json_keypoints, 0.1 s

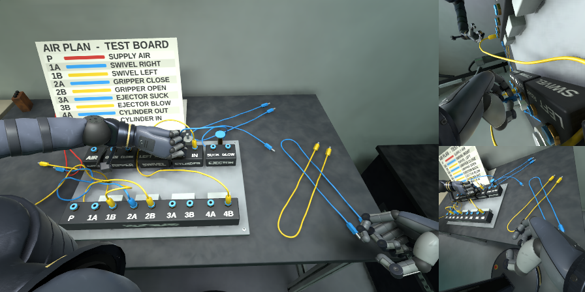R 327 -152 126, -59 61 -52, 80 48 -35, 13, tips 17 27 107, 18 67 107, 6 43 75, -10 40 66, -21 39 59. L 448 314 66, 85 -17 -49, 21 98 1, 0, tips 12 -36 105, 18 -57 110, 7 -45 63, -10 -43 56, -22 -42 51. Base. Head 26 49. Camera 118 33 527, 59 29 -75, 44 -90 0
{"right": {"points": [398.7, -225.1, 188.4, 314.0, -159.9, 131.4, 340.6, -143.8, 119.9], "thumb": [17.1, 26.9, 106.9], "index": [17.6, 66.7, 107.4], "middle": [6.4, 43.5, 74.6], "ring": [-9.9, 39.9, 66.4], "little": [-21.3, 39.1, 59.4]}, "left": {"points": [345.8, 335.0, 124.8, 450.0, 324.0, 65.7, 445.9, 304.3, 65.4], "thumb": [12.5, -35.6, 105.4], "index": [18.3, -56.6, 109.5], "middle": [6.6, -44.7, 62.6], "ring": [-10.0, -43.0, 56.1], "little": [-21.9, -41.6, 50.6]}, "base": [0.0, 0.0, 0.000], "head": [0.452, 0.852]}

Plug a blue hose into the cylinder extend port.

{"right": {"points": [400.2, -224.0, 188.5, 315.6, -158.7, 131.5, 341.9, -142.8, 120.0], "thumb": [17.1, 27.0, 106.9], "middle": [6.4, 43.5, 74.7], "ring": [-10.0, 40.1, 65.9], "little": [-20.6, 39.4, 60.0]}, "left": {"points": [345.8, 336.5, 119.2, 449.4, 325.6, 58.8, 445.3, 306.0, 58.6], "thumb": [18.3, -49.8, 98.0], "index": [21.4, -41.5, 99.6], "middle": [6.6, -44.8, 62.6], "ring": [-10.2, -42.8, 56.0], "little": [-21.4, -41.2, 50.9]}, "base": [0.1, 0.0, 0.000]}
